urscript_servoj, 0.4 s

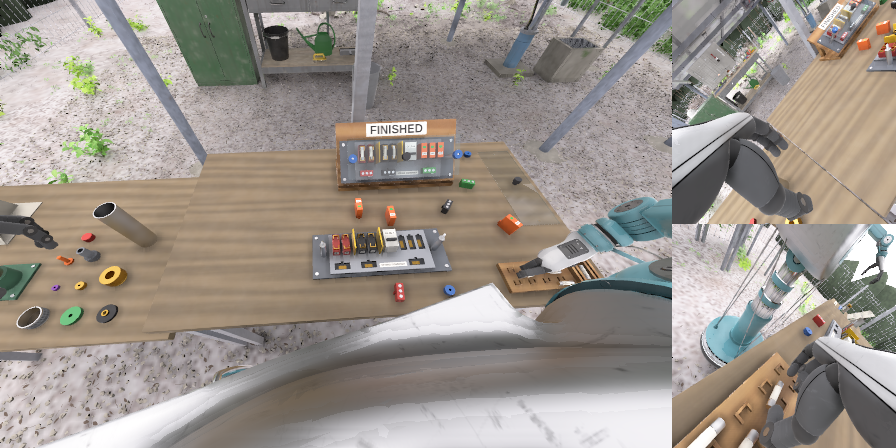R joints 39 94 -97 71 158 -65 -150, 155 -572 24, 0 1 -100, 7 100 1, 29, tips 16 17 107, 16 78 107, 6 43 74. L joints 63 99 -59 119 100 -51 -11, 388 401 263, 1 0 -100, -87 50 -1, 66, tips 15 -6 124, 21 -88 125, 4 -87 125. Torso joints 384. Base. Head -18 57. Camera 110 -21 587, 52 -17 -84, -31 -95 0
servoj([0.6812, 1.6374, -1.6884, 1.2360, 2.7528, -1.1301, -2.6148]) # right
rq_move(178) # right
set_thumb([0.016, 0.017, 0.107]) # right
set_index([0.016, 0.078, 0.107]) # right
set_middle([0.006, 0.043, 0.074]) # right
servoj([1.0953, 1.7249, -1.0330, 2.0813, 1.7538, -0.8831, -0.1894]) # left
rq_move(79) # left
set_thumb([0.015, -0.006, 0.124]) # left
set_index([0.021, -0.088, 0.125]) # left
set_middle([0.004, -0.087, 0.125]) # left
set_torso([0.384])
set_base([0.000, 0.000, 0.0000])
set_head([-0.3126, 0.9934])

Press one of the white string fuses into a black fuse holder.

servoj([0.6678, 1.5985, -1.7028, 1.1930, 2.7763, -1.1249, -2.6433]) # right
set_thumb([0.016, 0.017, 0.106]) # right
set_index([0.016, 0.077, 0.107]) # right
